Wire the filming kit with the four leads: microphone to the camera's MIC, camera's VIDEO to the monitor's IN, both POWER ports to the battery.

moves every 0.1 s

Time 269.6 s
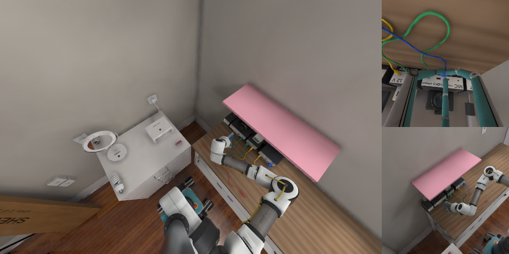C562 R578741352553572545463472589013t500492699i503505698m479512700e601661255

R518505517500513500500
R516504515500508500500
R510503509500504500500
R505501505
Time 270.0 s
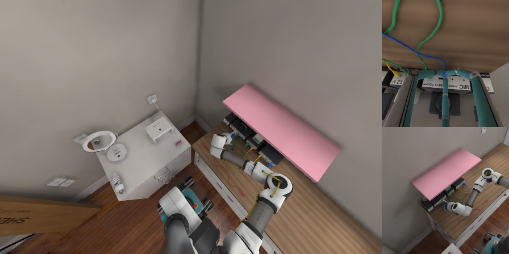C562 R584742356557572539472472592013t500492699i503505698m479512700e597662259

hold
hold
hold
R502498498497496498500
R504496496494491497500
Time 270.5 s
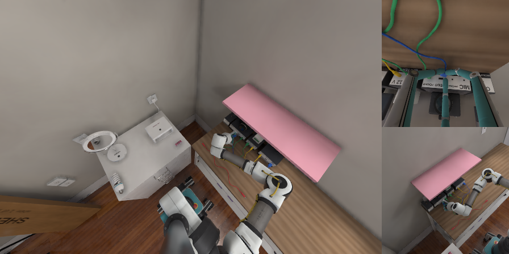C562 R584742356557572539471472592013t500492699i503505698m479512700e597663259

R507495495492488497500
R508495495491487497500
R508495497492488497500
R508496499494491498500
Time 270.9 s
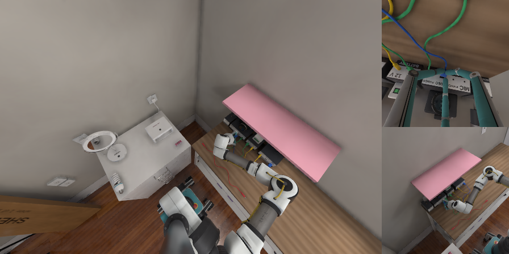C562 R586741355554574540460481590013t500492699i503505698m479512700e600658256

hold
hold
hold
hold
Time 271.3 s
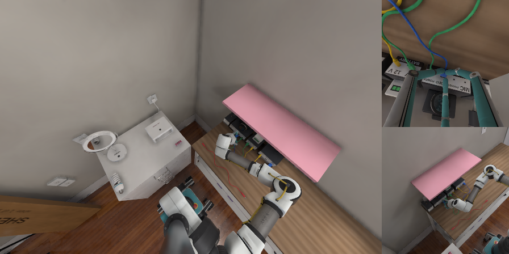C562 R588741355553575541454485588013t500492699i503505698m479512700e601657255

R500499501
R500499502
R501499503
R501498503500500499500
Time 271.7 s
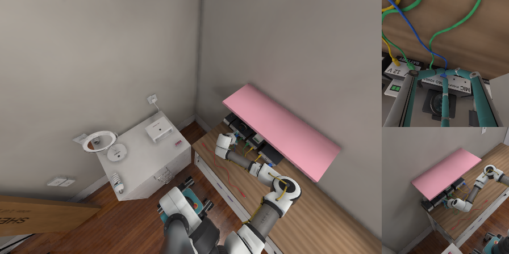C562 R588741355553575541454485588013t500492699i503505698m479512700e600657255

R502498503502503497500e495500506
R502498504503506495500
R502498504503506496500
R502499503502504497500
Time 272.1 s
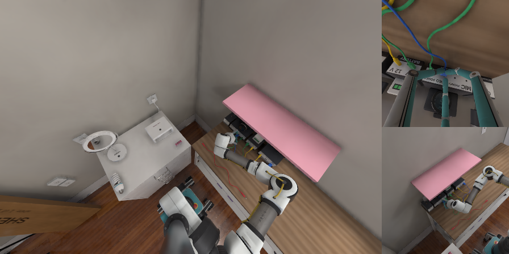C562 R589741356557572540458484589013t500491699i503504698m479512700e599657258

hold
R502499501501501499500
hold
hold
R503499502503502499500
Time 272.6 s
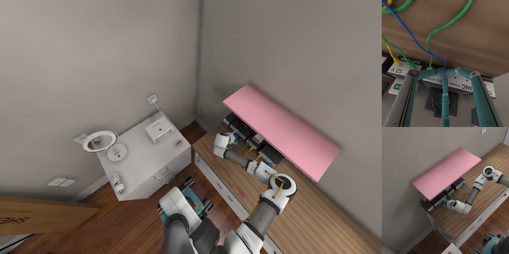C562 R589741356558571540459484590013t500491699i504504698m479512700e598658258

R504499502506503498500
R505500503509504497500
R506500503510504497500
hold
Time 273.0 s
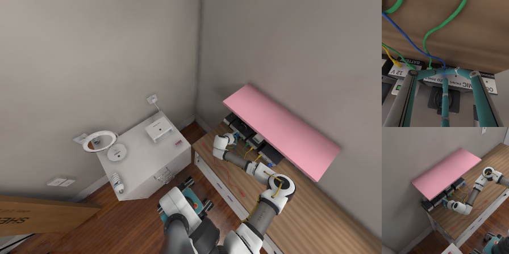C562 R590741357561567543462477590013t500491699i504503698m479512700e599660258

R505499503505502498500
hold
hold
hold
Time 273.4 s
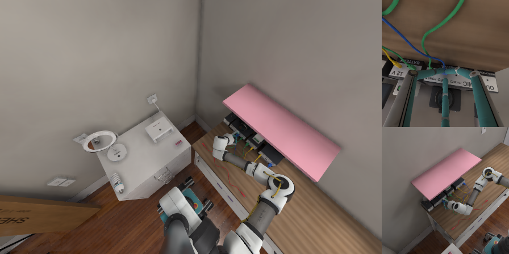C562 R590740357562565544463475589013t500490699i505503698m479512700e599661258

R506500504504503497500
R507501505507506495500
Ri493498498
R508501505505504496500
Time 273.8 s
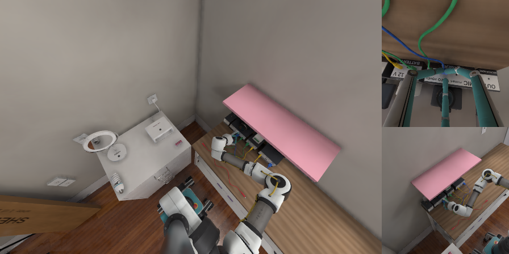C562 R590741358566561545466471590014t500490699i505502698m479512700e598664260

R508499504
hold
Ri494498499
R505499503500500499500
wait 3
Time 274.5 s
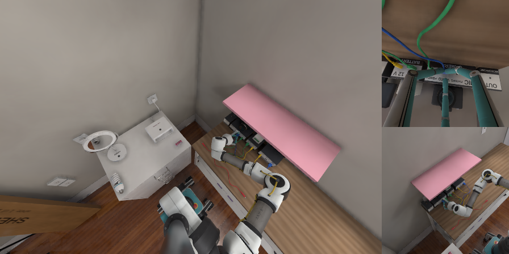C562 R591740358567560545466471589014t500490699i505502698m479512700e597664260

R503500501497498497500
R500500499494495495500
R498501497491492493500e497489504
R496501497490491492500
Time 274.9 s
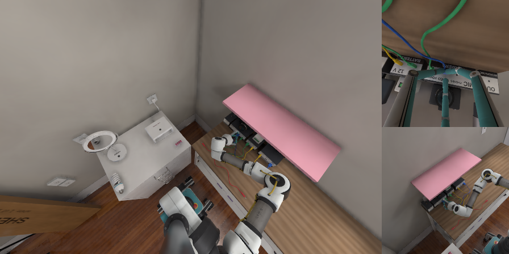C562 R590741357567559545460478589013t500492699i505504698m479512700e596663260

R496500497492493494500
Rt500503499
hold
Ri497496499
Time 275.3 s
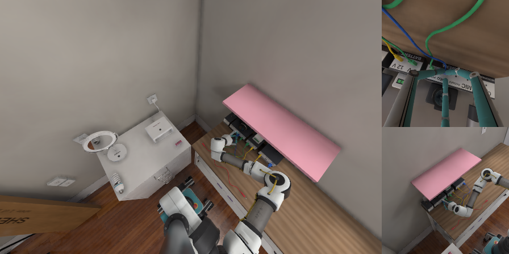C562 R590741356567559545455485588012t500493699i502505699m479512700e595660261

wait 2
Rt500496499i504502499m505497500
Rt500497499
Rt500496499m505497500
R499499500t500497501i506502501m505497500
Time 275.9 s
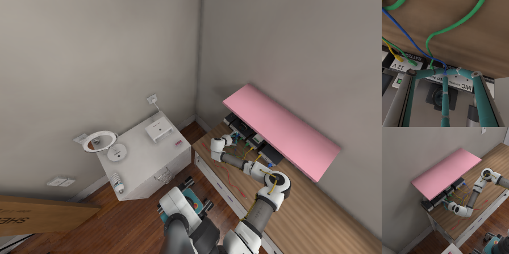C562 R590741356567559545455485588013t500489698i506507698m484510700e595660261

Ri505500501m505497500
hold
Rt500500501i502499501
hold
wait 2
